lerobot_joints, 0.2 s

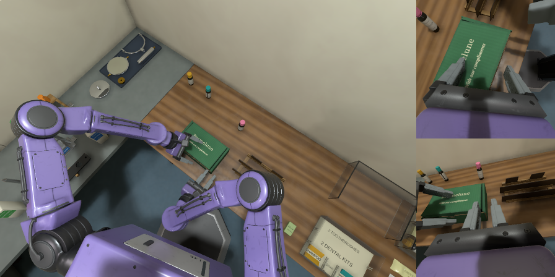R joints 97 -15 49 117 -7 139 103, 367 -2 130, 87 -23 -43, -26 -97 0, 26. L joints 113 37 28 112 -7 -14 75, 448 100 88, 10 -62 -78, -98 9 -20, 88. Torso joints 816. Base. Camera 274 -57 958, 28 13 -95, 36 -93 -3
{"right_j1.pos": 96.6, "right_j2.pos": -15.1, "right_j3.pos": 49.3, "right_j4.pos": 116.9, "right_j5.pos": -6.7, "right_j6.pos": 138.8, "right_j7.pos": 103.3, "right_grip.pos": 28, "left_j1.pos": 113.4, "left_j2.pos": 37.0, "left_j3.pos": 28.4, "left_j4.pos": 111.5, "left_j5.pos": -6.8, "left_j6.pos": -13.6, "left_j7.pos": 74.9, "left_grip.pos": 93, "t1.pos": 816.2, "forward.pos": 0.0, "left.pos": 0.0, "turn_left.pos": 0.0}

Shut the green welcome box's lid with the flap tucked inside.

{"right_j1.pos": 96.6, "right_j2.pos": -15.1, "right_j3.pos": 49.3, "right_j4.pos": 116.8, "right_j5.pos": -6.6, "right_j6.pos": 138.8, "right_j7.pos": 103.3, "right_grip.pos": 28, "left_j1.pos": 111.3, "left_j2.pos": 36.9, "left_j3.pos": 28.8, "left_j4.pos": 110.7, "left_j5.pos": -7.1, "left_j6.pos": -12.7, "left_j7.pos": 74.0, "left_grip.pos": 93, "t1.pos": 816.0, "forward.pos": -0.1, "left.pos": 0.0, "turn_left.pos": 0.0}
